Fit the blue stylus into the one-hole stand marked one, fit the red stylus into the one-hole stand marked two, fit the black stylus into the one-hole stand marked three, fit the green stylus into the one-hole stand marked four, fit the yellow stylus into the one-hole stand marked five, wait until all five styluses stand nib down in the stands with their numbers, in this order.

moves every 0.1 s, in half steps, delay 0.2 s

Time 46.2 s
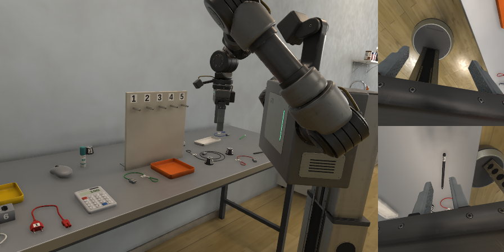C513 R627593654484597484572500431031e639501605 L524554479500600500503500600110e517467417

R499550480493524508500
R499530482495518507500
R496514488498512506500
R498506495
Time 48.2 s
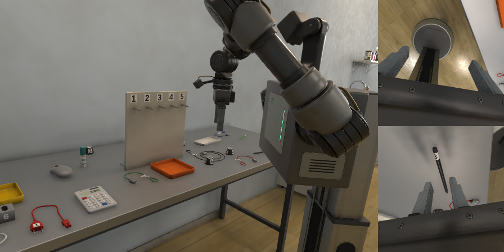C513 R620616644471594482554500416031e651522601 L524554479500600500503500600110e517467417

R499532497
R501524498
R498516499
R500508500
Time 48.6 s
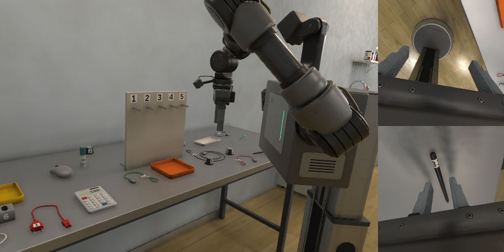C513 R618624643471594482554500416031e651527602 L524554479500600500503500600110e517467417

hold
hold
R500498500500502500469
hold
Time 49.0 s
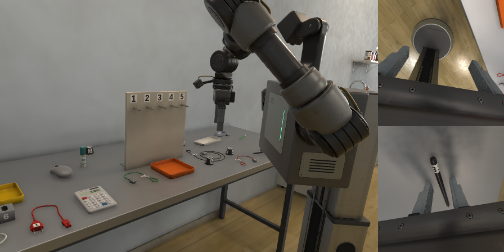C513 R618626643471594482554500416031e651528602 L524554479500600500503500600110e517467417

hold
hold
hold
hold
